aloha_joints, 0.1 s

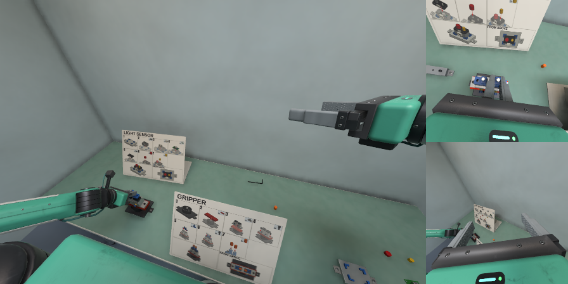R joints 69 38 -21 142 -108 86 45, 436 -102 1507, 64 70 -32, 71 -69 -11, 110. L joints 87 104 -130 127 -162 28 63, 390 497 1013, 63 -1 -77, -3 -100 -1, 11. Torso joints 836. Base. Head 15 40. Camera 136 24 1638, 74 20 -64, 26 -96 0
[1.526, 1.813, -2.276, 2.215, -2.824, 0.490, 1.106, 0.10, 1.208, 0.655, -0.360, 2.476, -1.881, 1.499, 0.790, 1.00, 0.836, 0.000, 0.000, 0.000, 0.267, 0.690]

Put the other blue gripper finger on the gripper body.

[1.528, 1.810, -2.284, 2.201, -2.828, 0.471, 1.114, 0.00, 1.208, 0.655, -0.360, 2.476, -1.881, 1.499, 0.790, 1.00, 0.836, 0.000, 0.000, 0.000, 0.267, 0.690]
